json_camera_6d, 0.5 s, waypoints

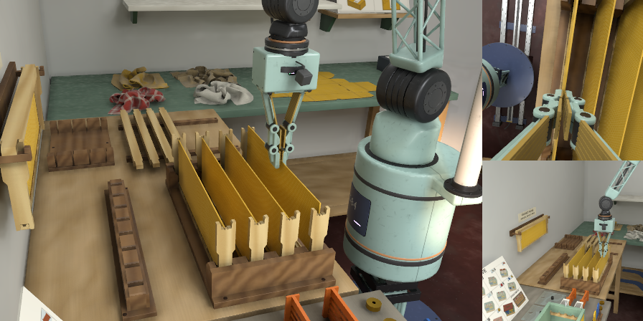R 84 -9 1087, -3 91 42, -95 10 -29, 2. Base. Camera 621, 4 -90 -42
{"arm": {"position": [0.084, -0.009, 1.087], "rotation": [0.309, 0.406, -0.860, -0.951, 0.100, -0.294], "gripper": 0.002}, "base": [0.000, 0.000, 0.000]}

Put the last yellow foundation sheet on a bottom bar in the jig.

{"arm": {"position": [0.084, 0.013, 1.097], "rotation": [0.309, 0.405, -0.861, -0.950, 0.096, -0.296], "gripper": 0.000}, "base": [0.000, 0.000, 0.000]}
